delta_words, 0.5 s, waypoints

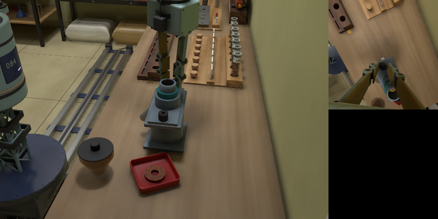R 26 479 843, 0 100 0, 75 0 -66, 35. Camera 637, 1 57 82, 100 -1 0

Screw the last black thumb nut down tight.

R right 0 ccw 48
